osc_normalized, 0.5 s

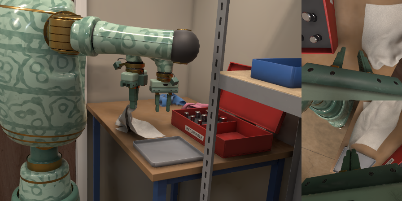R 298 -121 139, 0 -1 -100, 77 64 -1, 2. L 475 2 78, -1 1 -100, -98 20 1, 34. Base. Camera -108 -1176 449, 40 88 -25, 92 -40 5

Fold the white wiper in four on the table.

[0.001, -0.001, 0.008, 0.008, 0.000, 0.289, 1.00, -0.142, -0.342, -0.062, -0.006, -0.004, 0.182, 0.37, 0.000, 0.000, 0.000]
